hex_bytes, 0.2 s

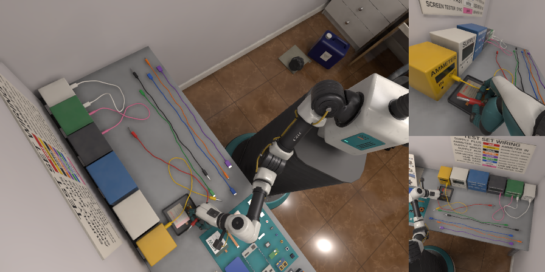R 158 1068 -21, -32 91 -28, -66 0 75, 2, tips 18 34 107, 20 57 107, 7 45 63, -10 44 55, -22 42 50. Base. Camera 1118, 18 94 30, 98 -18 0

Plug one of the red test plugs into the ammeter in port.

86D83F8D579A7FF922FFF800800800800800800800800800800800800800800800800800800
